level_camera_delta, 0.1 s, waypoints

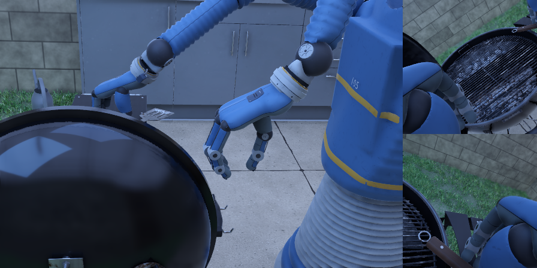R -259 692 1402, -5 100 -7, -93 -3 36, 17, tips 27 52 197, 38 97 200, 7 93 200, -22 90 194. L 120 581 1037, 0 100 0, 100 0 10, 43, tips 26 -40 198, 37 -110 200, 7 -110 199, -22 -110 194. Camera 1469, 2 44 90, 100 -5 0

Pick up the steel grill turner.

R519499472499473500485t503531490i499481494m501489495r500499500 L500500499500500500501t500500500i501500500m500500500r500500500
